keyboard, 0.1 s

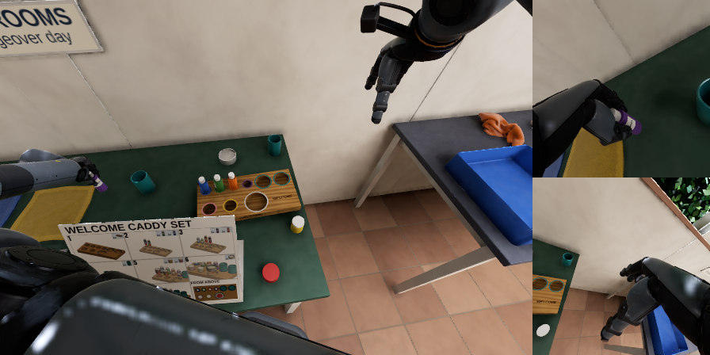R 220 234 382, 0 100 0, 28 0 96, 96, tips 17 -13 122, 29 106 123, 6 107 125, -18 107 121. L -652 630 487, 0 100 -1, 45 -1 -89, 24, tips 17 -25 123, 25 -66 125, 6 -66 124, -13 -42 57. Base. Head 16 52. Camera 731, 0 79 62, 100 0 0

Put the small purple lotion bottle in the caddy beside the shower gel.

L> r14 x15
